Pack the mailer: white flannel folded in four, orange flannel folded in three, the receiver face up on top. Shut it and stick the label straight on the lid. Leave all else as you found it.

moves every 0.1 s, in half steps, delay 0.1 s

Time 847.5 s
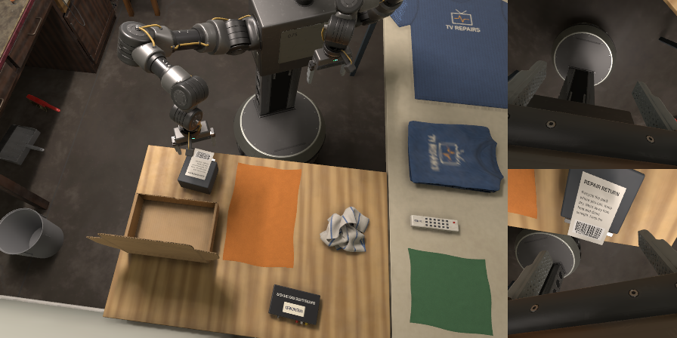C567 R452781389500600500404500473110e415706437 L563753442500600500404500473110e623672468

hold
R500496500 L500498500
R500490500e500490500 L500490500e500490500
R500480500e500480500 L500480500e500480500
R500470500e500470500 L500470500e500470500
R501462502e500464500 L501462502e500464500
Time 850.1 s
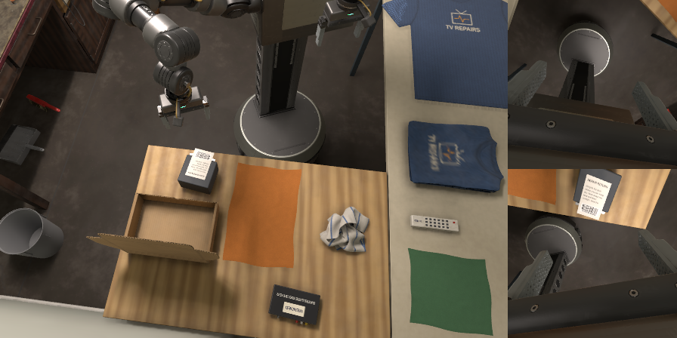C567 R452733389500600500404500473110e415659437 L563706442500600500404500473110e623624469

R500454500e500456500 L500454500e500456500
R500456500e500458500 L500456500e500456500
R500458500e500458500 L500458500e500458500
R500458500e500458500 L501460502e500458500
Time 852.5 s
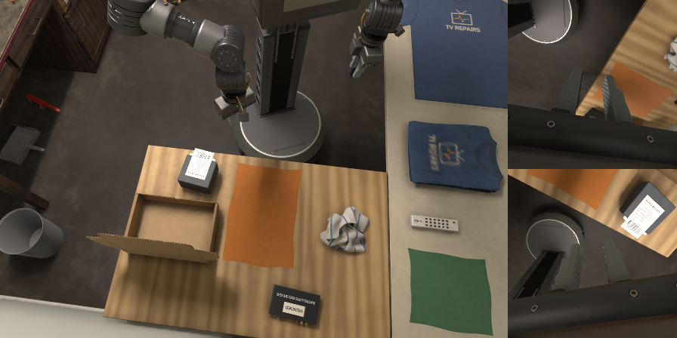C567 R494744392505600495418501443028e438653409 L580728423492600499530501405028e642639444

R607562509496476495500 L543588454512390507500e537582471
R605562510495476495500 L541588455514392504500
R602562508495476495500 L542588457516392504500
R602564508496476495500 L542590457515392502500
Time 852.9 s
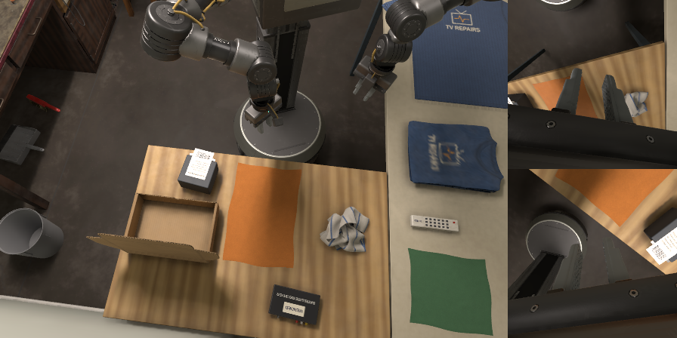C567 R515757394508599494429501430028e459660397 L589746414488599501588511454028e650657439

R602564508497476497500 L542590457517390501500
R605564510495476497500 L542590457518390499500
R604562508495476495500e605548480 L543588454518390499500e510578491
R602562508495476495500e601548488 L542588457520392496500
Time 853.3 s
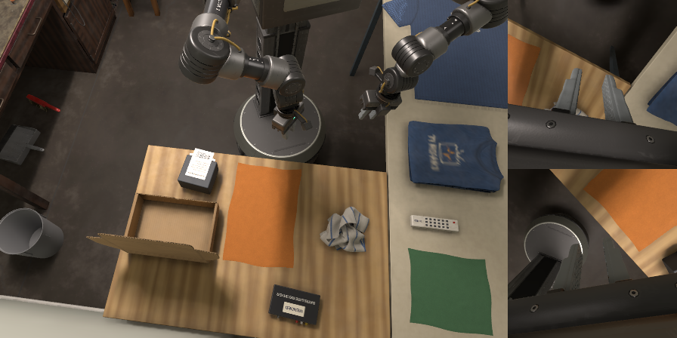C567 R536771396511599493442501419028e480670391 L598765405486599504595512530028e653674436

R593558507495478495500e592550494 L538580460518402497500
R583552507497480497500e581546500 L532572466517412495500
R562536505497486497500 L523552473512434497500
R540524503497490497500 L514534484508456498500
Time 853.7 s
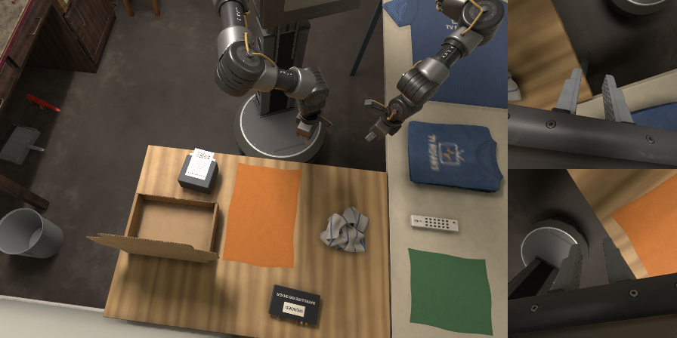C567 R555782397514599493455500411028e496679391 L605781397485599507555502583028e652688434

R520510503 L506514492504480499500
hold
R498498501500500500500
L500500500
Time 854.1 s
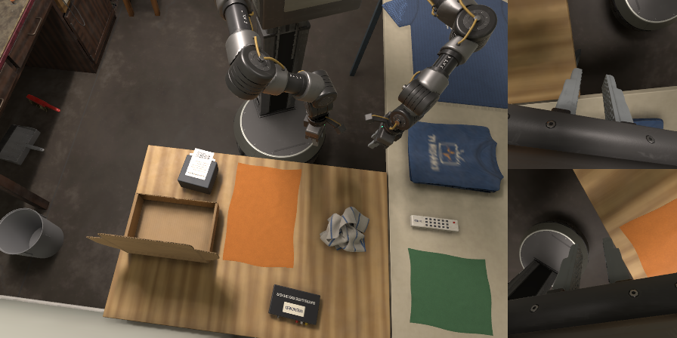C567 R558784398516598492457500410028e498681391 L607784395484598508543500590028e652690434

hold
B500500498
B500500493
B500500485
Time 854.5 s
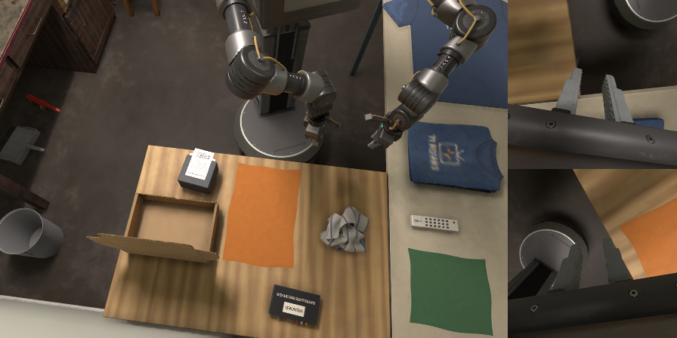C567 R558784397515598492457500410028e497681391 L607784395484598508544500590028e651690433

B500500476
L496498499 B500500468
B500500461
R498500501 B500500453
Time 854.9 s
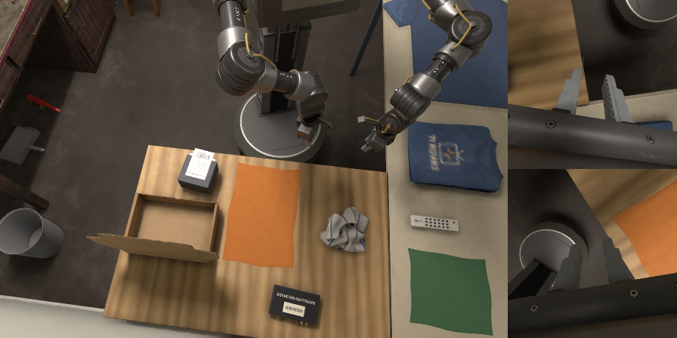C567 R549784397515598491450500413028e486681395 L597784391485598509550500586028e643690424

R498500501 L498500501 B500500446
B500500441
B500500435
R498500501 B500500431
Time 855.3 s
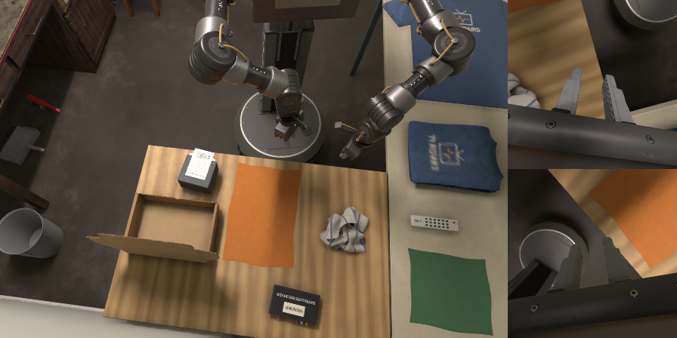C567 R528784397513598489437500423028e466681407 L575784383486598511564500577028e625690408

L498500501 B500500426
R499500502500502500500 B500500421
L498498501 B500500419
B500500417
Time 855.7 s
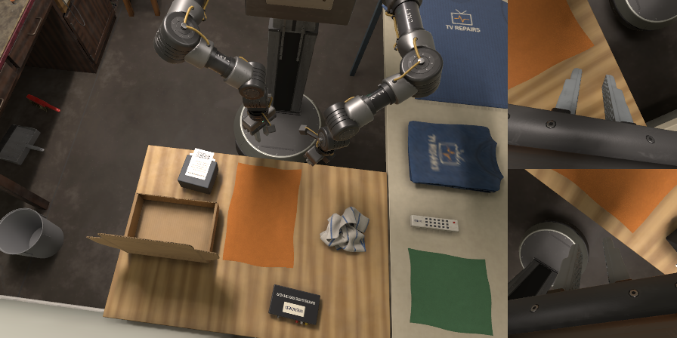C567 R502784403510599486421500439028e442681427 L544784379489598514579500561028e598690392

R500498500 B500500415
B500500414
B500500414
B500500417
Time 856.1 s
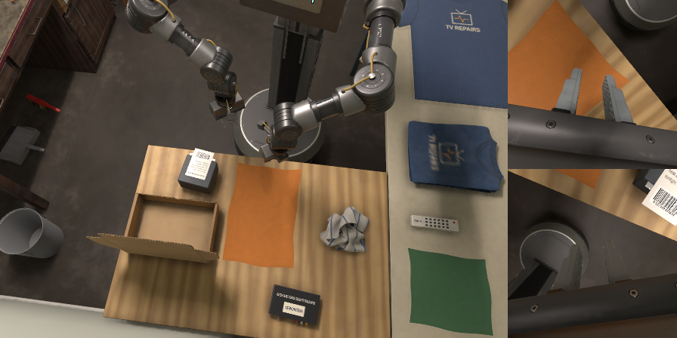C567 R474784417507599484408500461028e423681455 L509784383493598516592500539028e565690383

B500500417
B500500420
B500500424
B500500427
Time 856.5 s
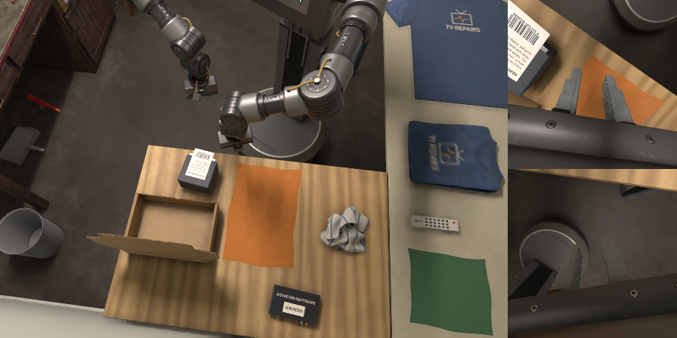C567 R452784436503598483401500484028e411681485 L478784395497598518599500516028e532690381

B500500432
B500500438
L502500499 B500500443
B500500451
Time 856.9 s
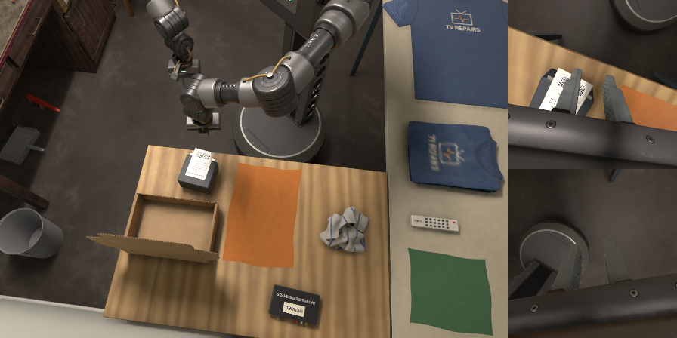C567 R438784456499598483400500503028e407681510 L455784410501598518600500497028e506690386

B500500458
B500500464
R501500498 B500500472
R501500498 L501500498 B500500481
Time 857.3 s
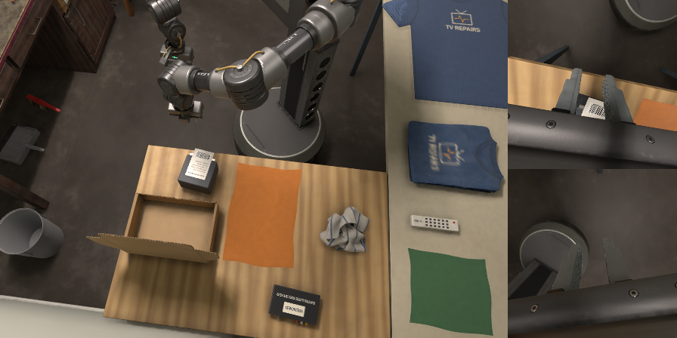C567 R431784469497598483401500515028e407681525 L443784421503598517599500485028e492690390

R501500498500498500500 B500500489
R503500497 L503500497500498500500 B501500498
B505500508
B512500519
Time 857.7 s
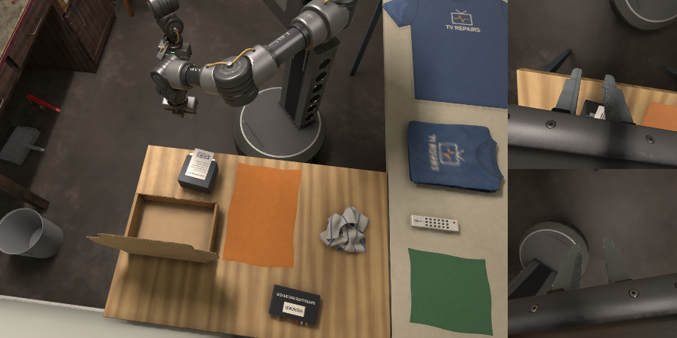C567 R430784471497598483401500517028e406681526 L441784424503598517599500483028e490690390

B520500531
R496502495 L498504494 B527501541
B534502552
L500502494 B539502559
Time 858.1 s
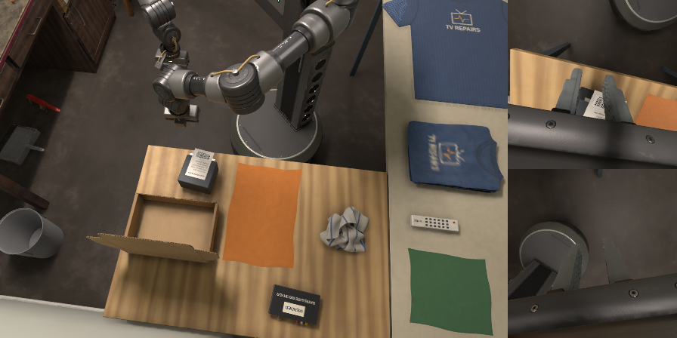C567 R427784455499598482400500507028e398681504 L443784409502599517600500493028e497690379

R503500495 B544502564
B548503571
L502500499 B551504578
B553504581
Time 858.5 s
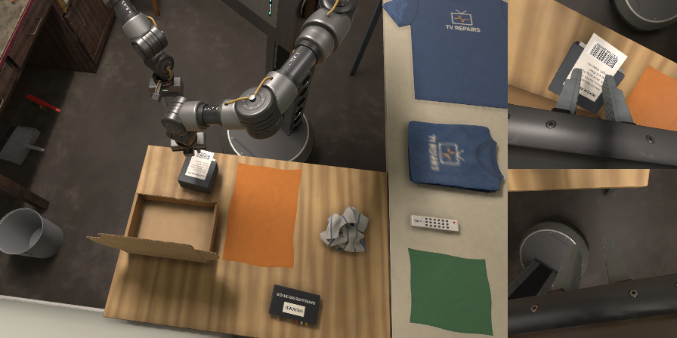C567 R427784422502598483401500487028e388681462 L451784380498598517599500513028e511690360

B555504580
B554504579
B553504580
B550504575
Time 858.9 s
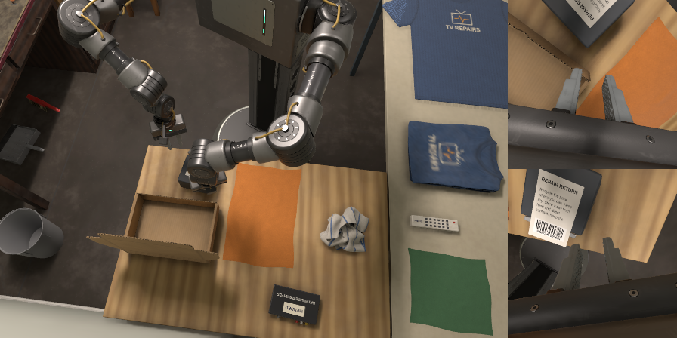C567 R435784383506598484407500464028e388681413 L469784348494598517593500536028e532690343

R502498501 B547503569
B542503562
B537502555
R499498504 B531502546
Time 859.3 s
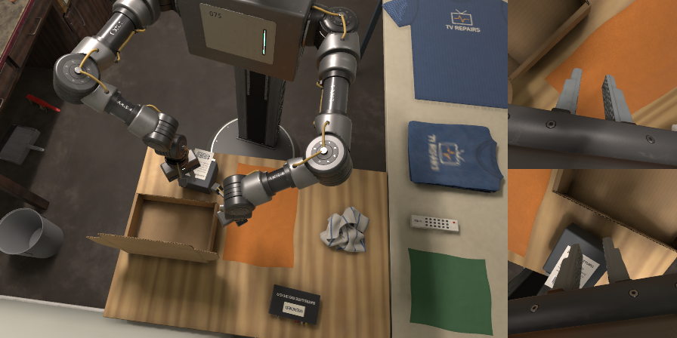C567 R450784352509599486416500446028e396681375 L490785325491598515584500554028e550690334

B525502536
L499498502 B517501526
L497498503 B510501514
R495498505 B504501507
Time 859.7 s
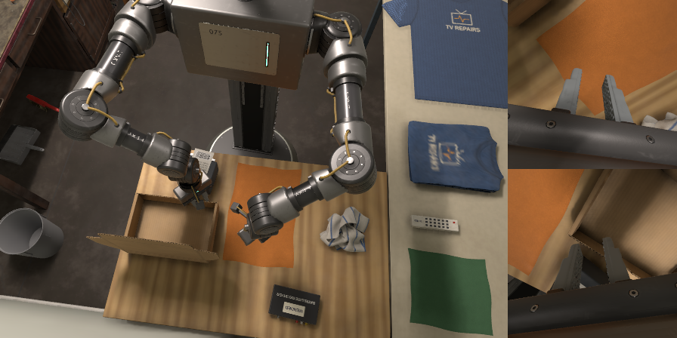C567 R459785338511599487422500438028e402681359 L501785315489598514578500562028e559690330

L495496505 B503501510
B505501521
R504500499 L504500499 B508501534
B511501544
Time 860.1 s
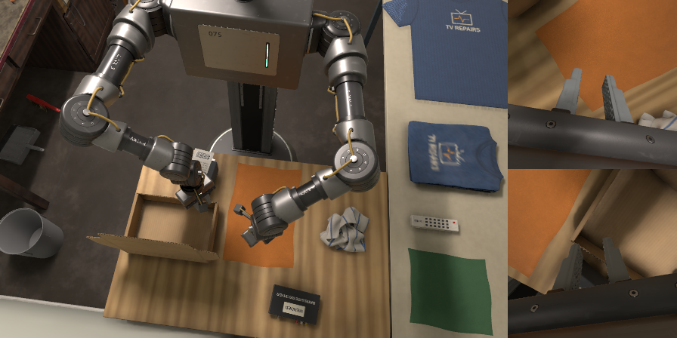C567 R462784336512598486424500435028e406681352 L506784315489599513576500565028e565690332

R507500496 B514502554
R504500499 L504500499 B516502561
B518502568
R501500502 B519502572
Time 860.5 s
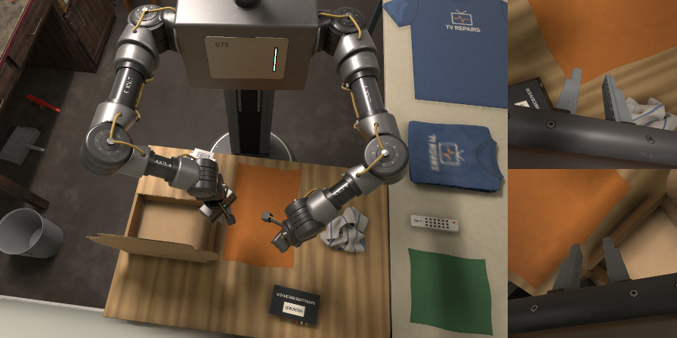C567 R483784325513598489437500423028e426681330 L530784311487598511563500577028e586690340

B520502576
R504500499 B521502577
B521502577
B519502574
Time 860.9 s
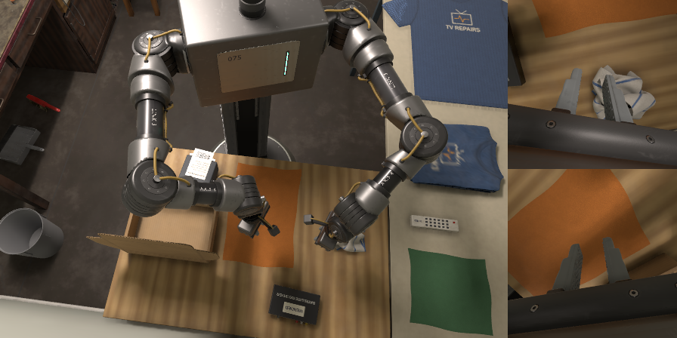C567 R513784316516598492456500410028e457681308 L561784314484598508544500590028e610690354

B517502569
B516502563
B514502554
B512502547
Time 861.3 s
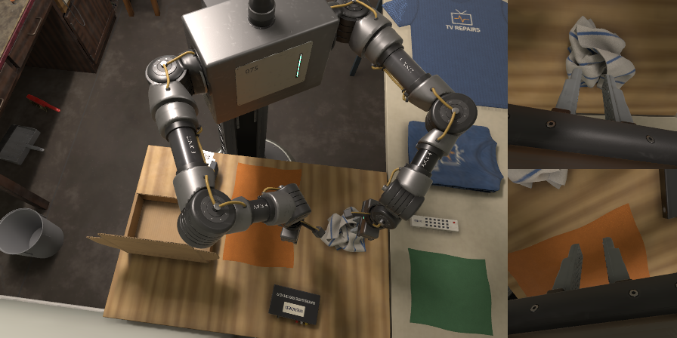C567 R539784315517599495475500403028e484681296 L587784322483598505525500597028e626690370

R498500499 B509501535
B505501523
L496498499 B502501512
R492498500 L493498498
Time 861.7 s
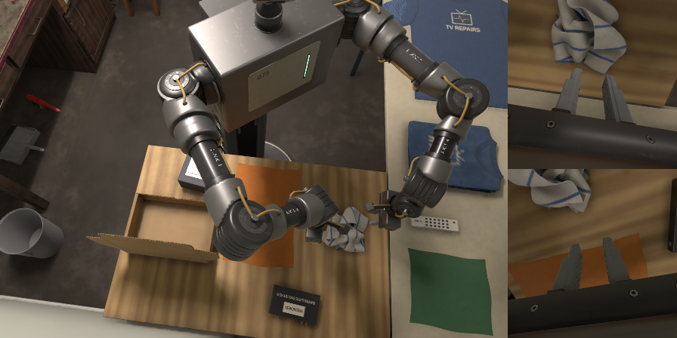C567 R551784315517599497483500401028e495681293 L599784326482598503517500599028e631690376

L496498499
hold
hold
R502500501
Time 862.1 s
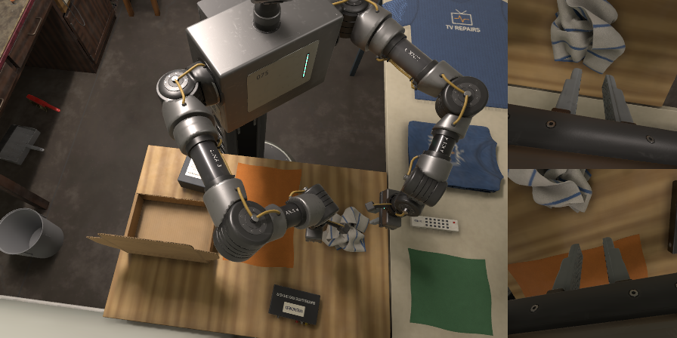C567 R551784315517598497484500401028e495681292 L598784327483598503516500599028e631690377

hold
hold
hold
R505508496510500497500 L500512500501502502497
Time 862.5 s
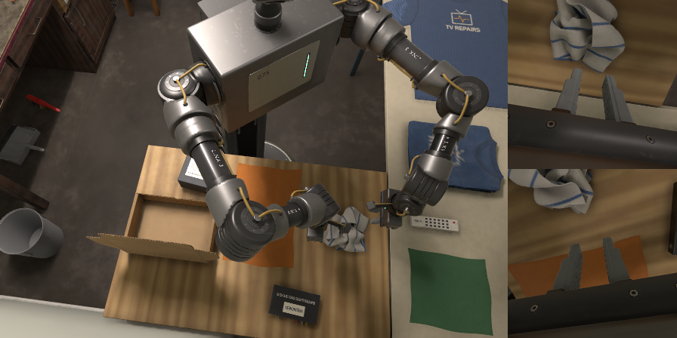C567 R551784316517598497484500401028e495681292 L599784327483598503516500599028e631690377

R514520492523502491500 L502530501502506506500
R522536483538502487500 L505552503503512510500
R529546479551502481500 L504566501504516513500
R537550475558504477500 L505578503504518515500
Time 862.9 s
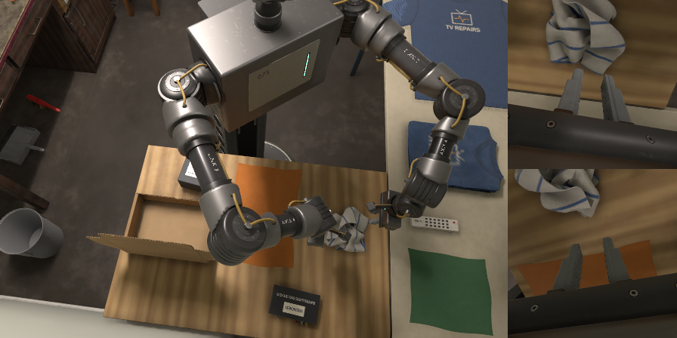C567 R555789314523596515484519403028e486691289 L599791327478597506522499598025e629697376

R536548473560504477500 L507578504502518516500
R536544473558504477500 L508578506502518514500
R533540476554504478500 L507576504502516514500
R526530482541502484500 L503574503503512510500
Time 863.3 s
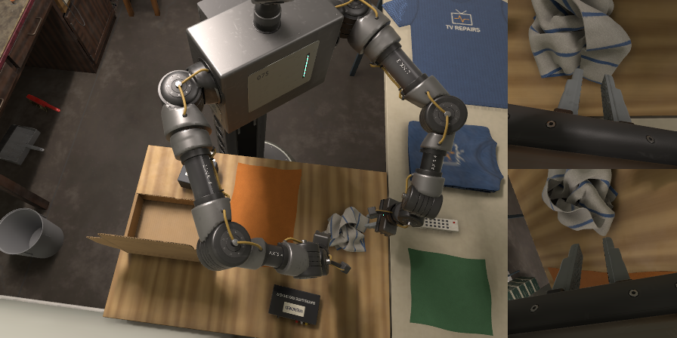C567 R562799308538577551487559420028e485710291 L601807328469594512534500594025e622709372

R516518489526502488500 L502566501502506506500
R507508496513502494500 L501550502
L501532502
L500516500
